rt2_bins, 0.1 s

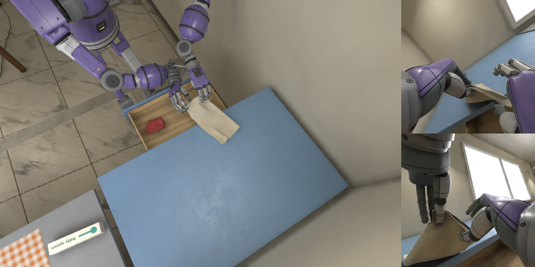R 579 48 873, 95 -7 -32, 17 -72 67, 51, tips 15 14 125, 21 80 125, 4 81 125, -13 78 122. L 609 107 903, 46 -12 -88, -85 23 -48, 0, tips 15 -38 126, 22 -52 126, 4 -49 126, -13 -47 122. Base. Camera 966 -260 1785, -26 26 -93, 69 72 1

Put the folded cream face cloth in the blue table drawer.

0 128 127 128 128 128 131 139 128 129 128 128 127 128 128 128 128 128 128 128 128 128 128 128 128 128 255 128 128 128 128 128 128 128 128 128 128 128 128 128 128 128
